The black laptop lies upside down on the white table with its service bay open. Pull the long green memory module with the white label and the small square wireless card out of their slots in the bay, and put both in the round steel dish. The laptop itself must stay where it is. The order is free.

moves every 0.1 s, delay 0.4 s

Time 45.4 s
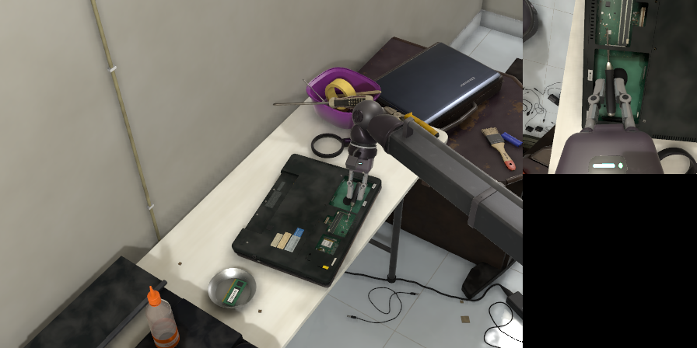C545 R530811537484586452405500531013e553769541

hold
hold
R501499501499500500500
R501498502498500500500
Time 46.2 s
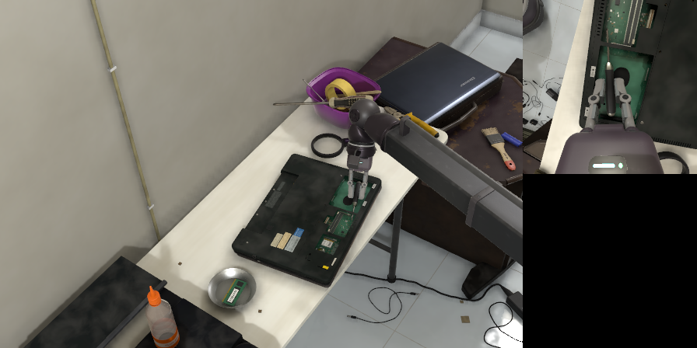C545 R531811538488586450403500523013e552769543

R504499515
R506501519498500500500
R504501514
hold
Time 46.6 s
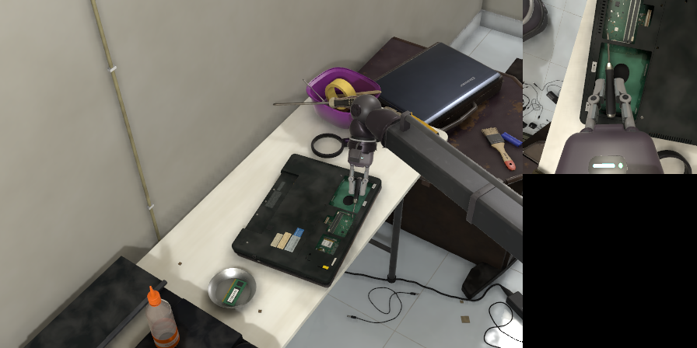C545 R532809540487583445403500523013e553769546

R500500501
hold
R500500500
R500496500e500495499
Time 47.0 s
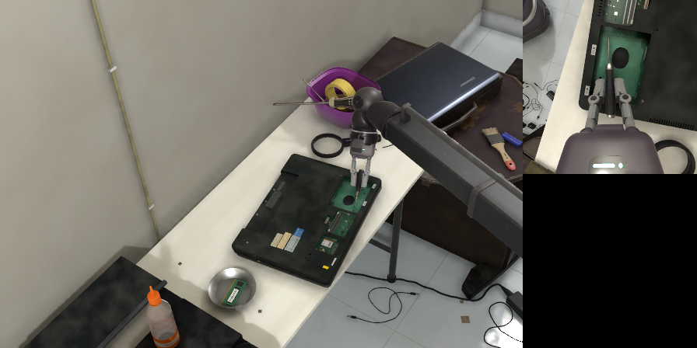C545 R533809546487581443403500523013e554769554

R500488500e500488499
R500480499e500481499
R500474499e500478501
R500471500e501477502
R500471500501500500500e501478502
R500472500e500478501
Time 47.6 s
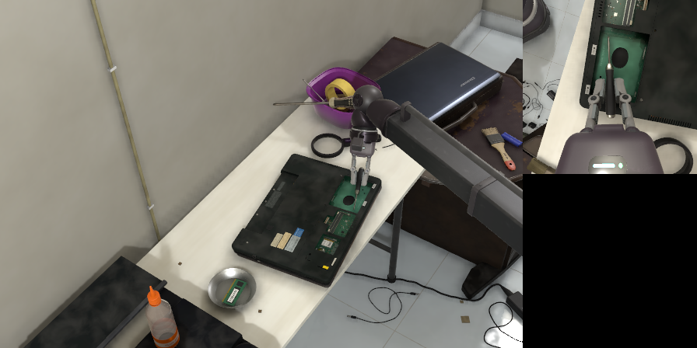C545 R533807546487581443403500523013e554767554

R500474500e500478500
R500475500e500478500
R500479500e499478498
R500486500e499485498
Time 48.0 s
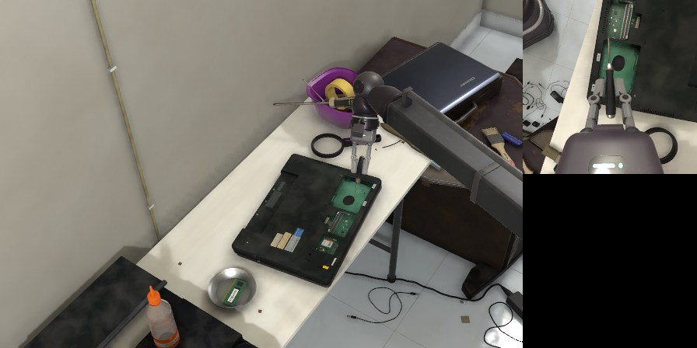C545 R533795546486580442403500523013e555755554

hold
hold
hold
hold
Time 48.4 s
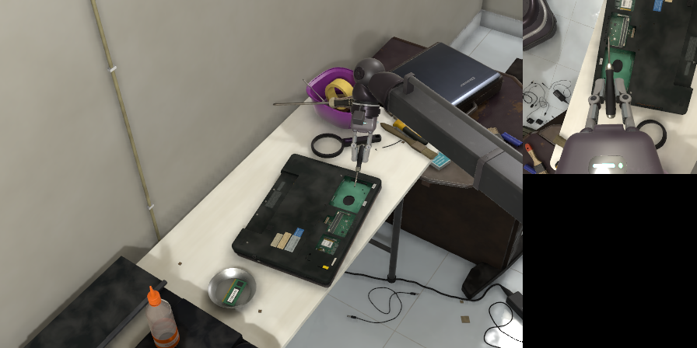C545 R533787546487581443403500523013e554747553

R493503491504489505500
R487505482508479511500
R484506477510474513500
R486506479510473513500
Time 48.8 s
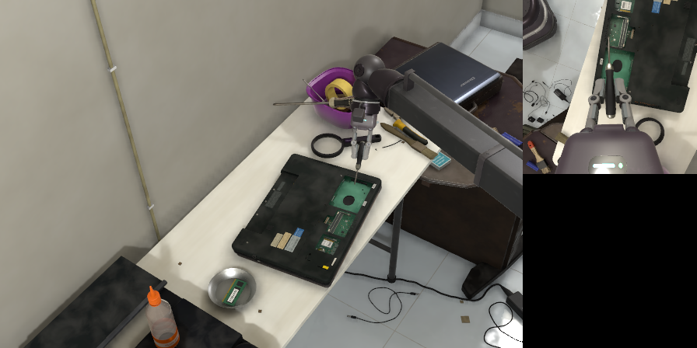C545 R533786546487582444403500523013e554746553

R485505479509473512500
R486505479509473512500
R487505478509472511500
R487505478509472511500
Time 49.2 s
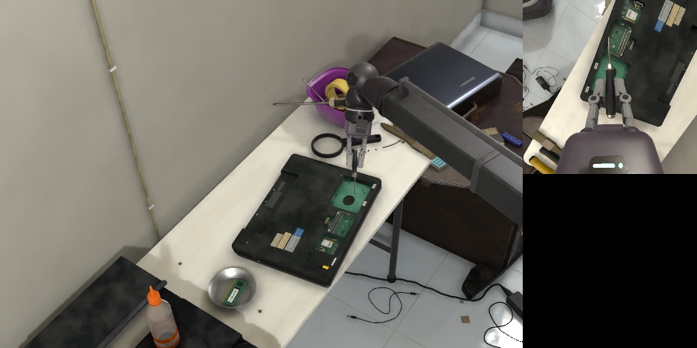C545 R528788539490586449402484492013e548746542

R487504479508472511500
R488504479508471510500
R489504479508471509500
R489504479508471509500
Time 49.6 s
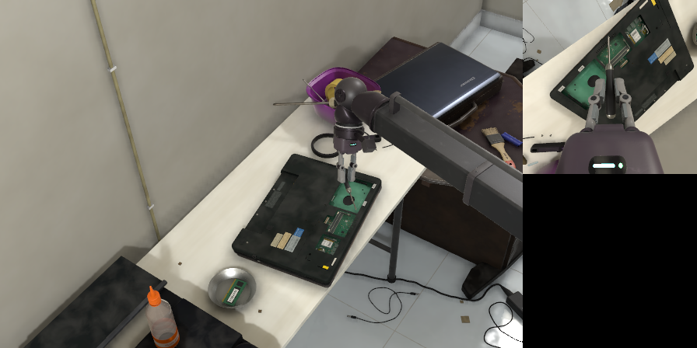C545 R524790530493590456414472456013e543746533

R489504479507470509500
R489503479507470508500
R490503480507469507500
R490503480508469507500
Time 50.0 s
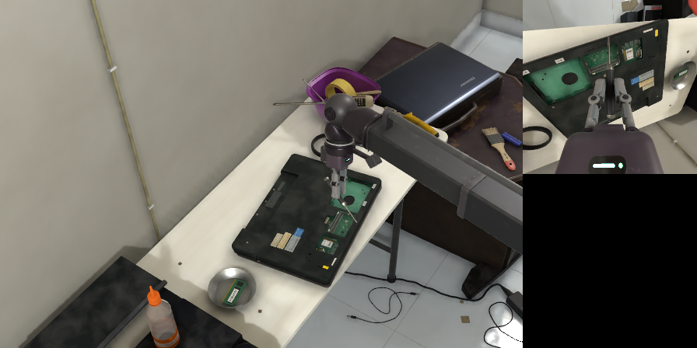C545 R518792520497594465450469419013e537746518

R491503479507469507500
R491502479507469506500
R491502480507468505500
R491502480506469505500
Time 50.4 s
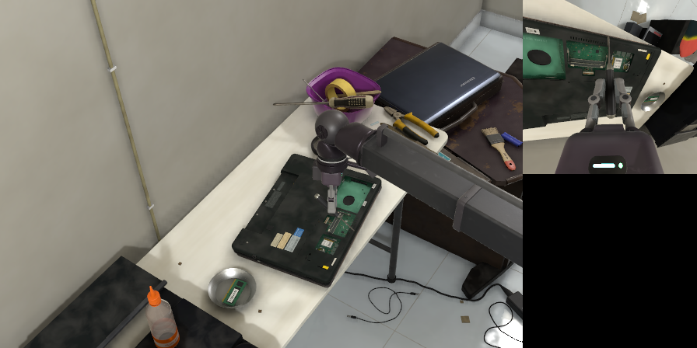C545 R515793512499596473488473404013e534746508

R492502480506468504500
R492501480507468503500
R493501480507468503500
R493500480506468503500
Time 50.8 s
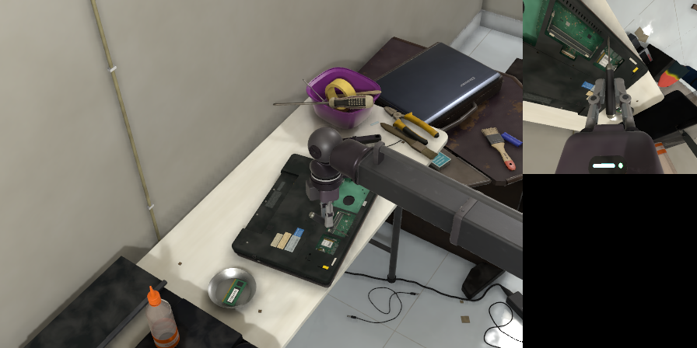C545 R511794503500599483535484408013e530746496

R494501480506468502500
R494500482506470501500
R496500489504481500500
R498500496
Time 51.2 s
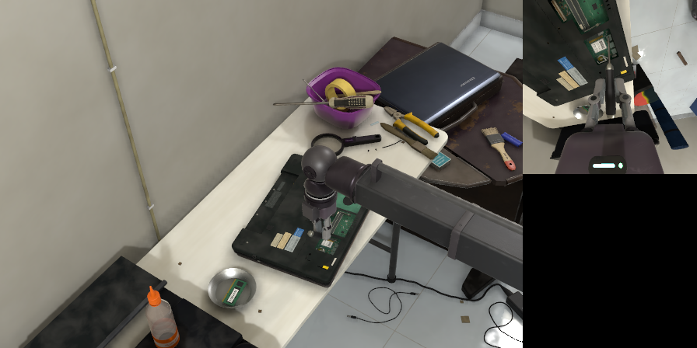C545 R508795493501600494578496438013e528746480

hold
hold
R500500500499499501500
R501500499
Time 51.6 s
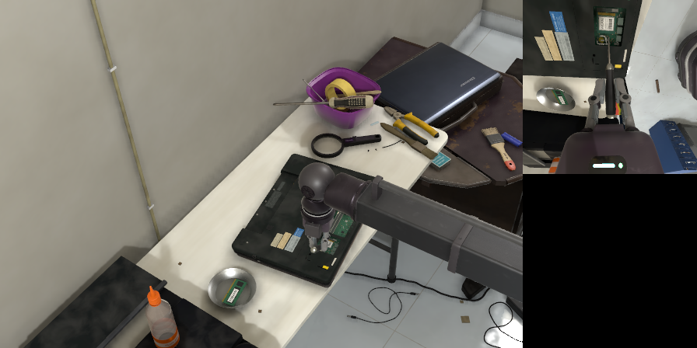C545 R506795487500600501594500467013e527746473

R501500499500499500500
hold
hold
hold
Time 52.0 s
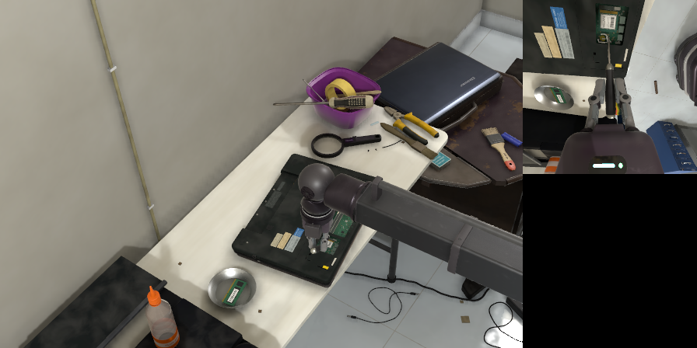C545 R506795487500600500595500469013e527746473

hold
R500501500
R500502500
R500502500
R500502500
R500503500
R500504500
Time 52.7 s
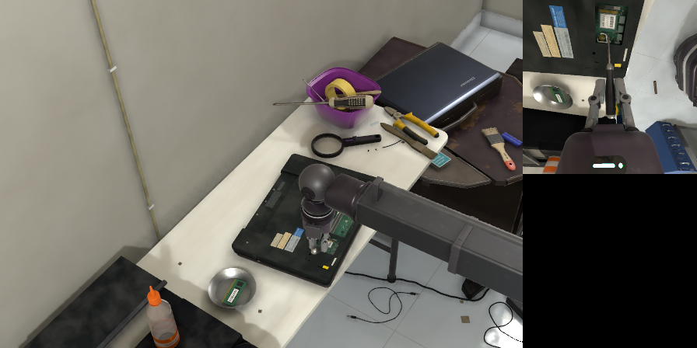C545 R506795487500600500595500469013e527746473

R500504500
R500504500
R500504500
R500504500
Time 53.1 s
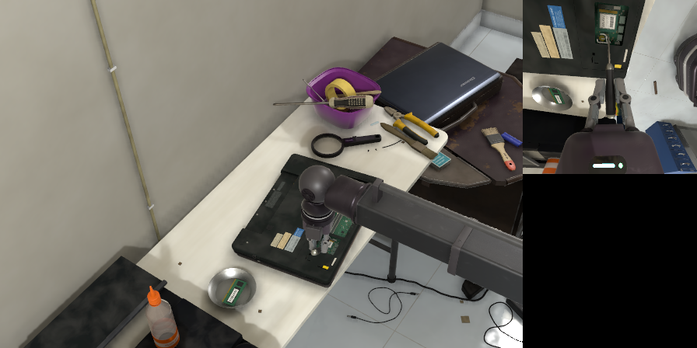C545 R506796487500600500595500469013e527748473

R500505500
R500505500
R500505500
R500505500
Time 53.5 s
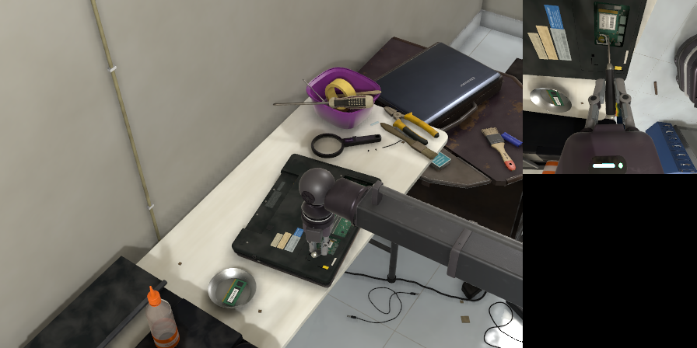C545 R506798486500600500595500469013e527749473

R500505500
R500505501
R500506502500500500500
R500505501
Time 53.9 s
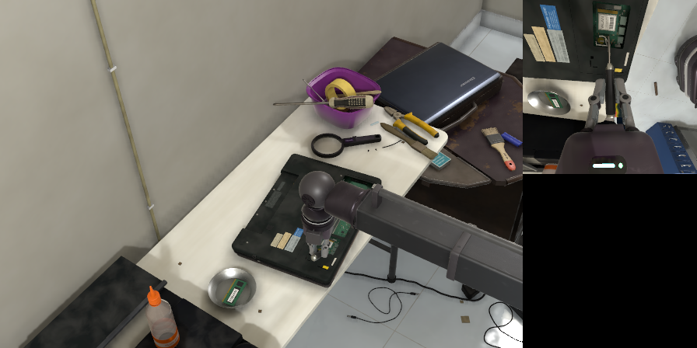C545 R506800486500600500595500469013e527752473

R500504500
R500504500
R500504500
R500504500
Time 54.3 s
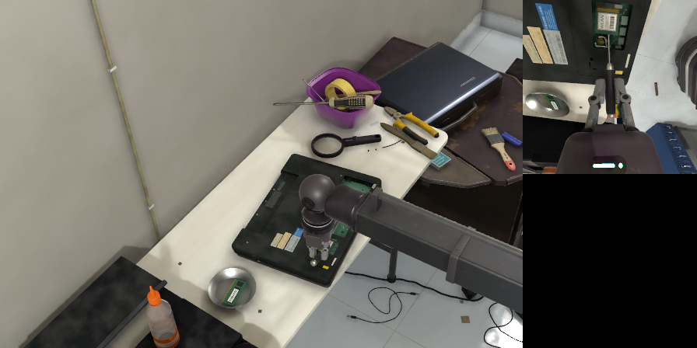C545 R506802486500600500595500469013e527753473

R500503500
R500502500
R500502500
hold
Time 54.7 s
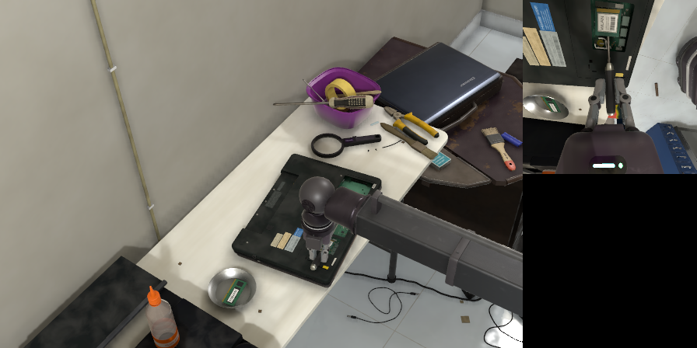C545 R506804486500600500595500469013e527755473

hold
hold
hold
R500500499
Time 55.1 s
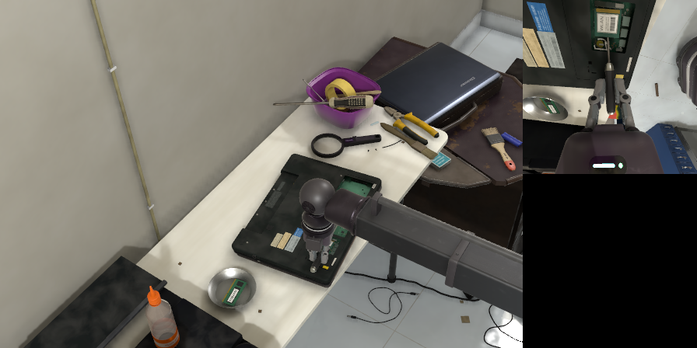C545 R506805486500600500595500469013e527756473

R499500497
R499500496
R499500497
R499501498
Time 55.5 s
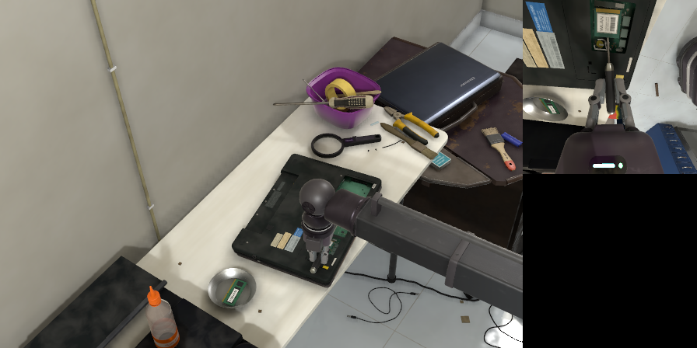C545 R506805486500600500595500469013e527756473

hold
hold
hold
hold
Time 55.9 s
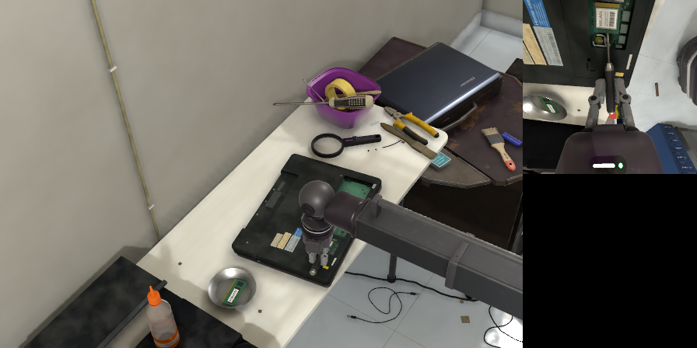C545 R506805485500600500595500469013e527756472

hold
R500501500
R500503500
R500504500
R500504500
